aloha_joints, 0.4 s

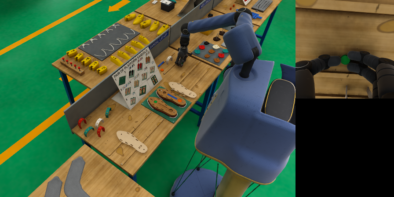R joints 88 80 -114 91 -64 -1 20, 582 -751 6, 0 0 -100, 17 99 0, 14, tips 0 -20 158, 15 16 160, -15 16 159. Torso joints 772. Base. Camera 52 930 1484, 30 -59 -74, -89 -46 0
[1.529, 1.405, -1.983, 1.591, -1.111, -0.023, 0.355, 0.09, 0.000, -0.020, 0.158, 0.015, 0.016, 0.160, -0.015, 0.016, 0.159, 0.772, 0.000, 0.000, 0.000]

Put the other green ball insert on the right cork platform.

[1.532, 1.405, -1.980, 1.592, -1.117, -0.023, 0.355, 0.07, 0.000, -0.019, 0.158, 0.015, 0.014, 0.160, -0.015, 0.015, 0.160, 0.773, 0.000, 0.000, 0.000]
